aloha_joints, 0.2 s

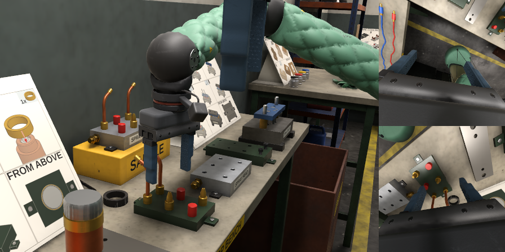R joints 116 11 -103 98 -66 80 -71, 673 179 111, 0 0 -100, 46 89 -1, 78. L joints 148 73 -109 116 -58 116 -133, 515 453 351, 0 0 -100, 0 -100 0, 110. Torso joints 505. Camera 465 835 403, 25 -93 -28, -96 -27 4
[2.584, 1.275, -1.897, 2.016, -1.015, 2.020, -2.321, 1.00, 2.018, 0.189, -1.796, 1.703, -1.154, 1.393, -1.234, 0.71, 0.505]

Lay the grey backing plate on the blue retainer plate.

[2.584, 1.275, -1.897, 2.017, -1.015, 2.019, -2.320, 1.00, 1.987, 0.095, -1.781, 1.594, -1.165, 1.401, -1.358, 0.71, 0.505]
